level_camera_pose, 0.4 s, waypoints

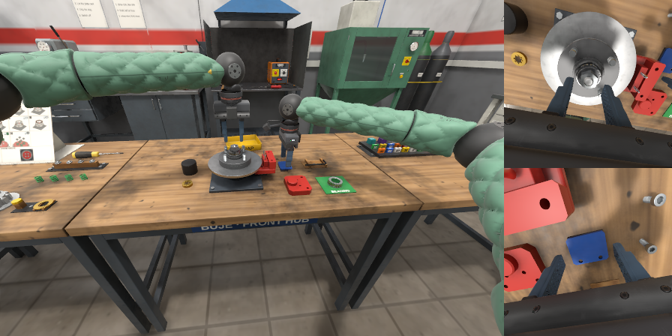R 139 367 662, 0 100 0, -9 0 100, 72. L -64 247 597, 0 100 0, 100 0 9, 42. Base. Head -6 31. Camera 410, 0 53 85, 100 0 0
R535592416500600500491500600072 L484562399500600500600500509042 B500500500 E500500

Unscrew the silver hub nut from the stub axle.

L484569399500600500600500510042
